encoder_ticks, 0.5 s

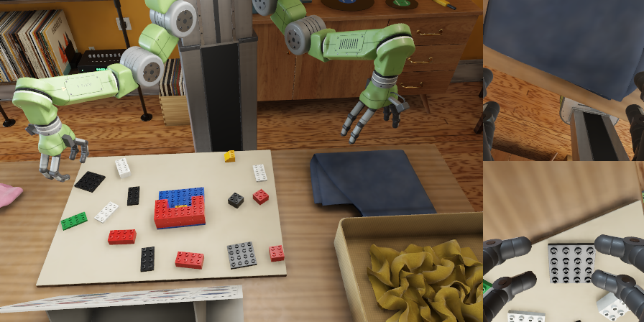R joints 56 -22 64 66 127 138 -75, 288 -516 66, 0 0 -100, -83 56 0, 53, tips 18 -35 134, 18 34 134, -18 34 134, -18 -34 134. L joints 21 -28 83 59 117 152 -163, 426 325 145, 0 0 -100, 20 -98 0, 126, tips 18 74 147, 18 -74 147, -18 -74 147, -18 74 147. Torso joints 731. Base. Camera 1128 -196 824, -69 15 -71, 23 97 -2
2687,1792,2777,2804,3495,3618,1196,53,18,-35,134,18,34,134,-18,34,134,-18,-34,134,2288,1725,2994,2725,3377,3778,196,126,18,74,147,18,-74,147,-18,-74,147,-18,74,147,731,0,0,2048

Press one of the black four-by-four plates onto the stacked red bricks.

2694,1807,2769,2793,3501,3612,1194,53,18,-34,133,18,34,134,-18,34,134,-18,-34,134,2278,1714,3002,2731,3370,3783,202,126,18,74,147,18,-74,147,-18,-74,147,-18,74,147,731,8,42,2047
